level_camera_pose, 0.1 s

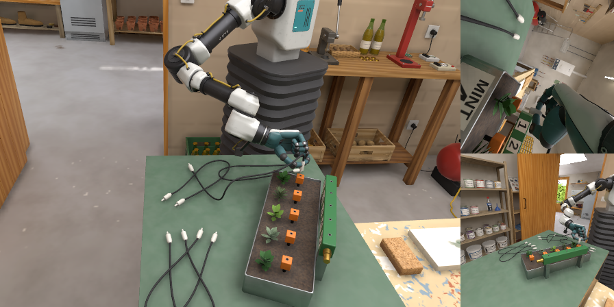R 270 570 851, 61 32 -72, 76 0 65, 1, tips 18 35 106, 19 56 108, 7 45 62, -10 44 55, -22 42 50. Base. Camera 701, 5 54 84, 100 -9 0
R568643463561532428576500565001t500500500i500500500m500500500r500500500l500500500 B500500500

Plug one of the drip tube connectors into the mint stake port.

R568643463561532428576500565000t501510495i501491495m500500501r500500501l501500501
